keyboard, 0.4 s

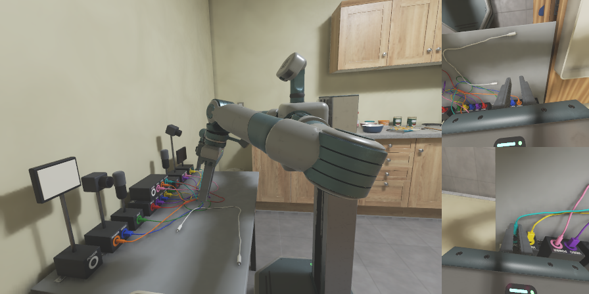R -191 459 1489, -27 96 6, -21 0 -98, 10. L -69 278 619, -27 96 4, -16 0 -99, 23. Base. Camera 1301, -1 20 98, 100 6 0

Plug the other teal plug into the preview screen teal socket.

R> a11 x10
